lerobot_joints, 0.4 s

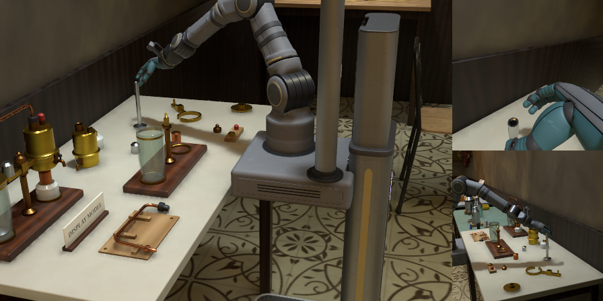R joints 43 30 18 98 34 1 11, 603 -229 165, 59 32 -74, 47 -88 0, 50, tips 12 10 104, 20 73 105, 5 72 105. Torso joints 519. Base. Camera -231 1491 733, 28 -87 -40, -96 -29 -3
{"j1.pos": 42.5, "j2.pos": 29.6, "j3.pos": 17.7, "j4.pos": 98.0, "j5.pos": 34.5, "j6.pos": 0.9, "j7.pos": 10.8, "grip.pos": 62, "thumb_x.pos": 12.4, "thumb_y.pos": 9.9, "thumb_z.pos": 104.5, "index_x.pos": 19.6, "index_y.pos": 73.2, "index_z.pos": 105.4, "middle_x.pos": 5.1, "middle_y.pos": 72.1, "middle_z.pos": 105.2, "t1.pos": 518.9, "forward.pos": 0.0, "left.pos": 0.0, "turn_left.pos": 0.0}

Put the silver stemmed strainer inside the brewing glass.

{"j1.pos": 40.3, "j2.pos": 32.4, "j3.pos": 16.9, "j4.pos": 96.5, "j5.pos": 34.7, "j6.pos": -1.1, "j7.pos": 11.0, "grip.pos": 51, "thumb_x.pos": 13.0, "thumb_y.pos": 13.4, "thumb_z.pos": 104.6, "index_x.pos": 19.7, "index_y.pos": 67.5, "index_z.pos": 105.6, "middle_x.pos": 5.4, "middle_y.pos": 66.2, "middle_z.pos": 105.3, "t1.pos": 518.9, "forward.pos": -0.1, "left.pos": -0.1, "turn_left.pos": 0.0}
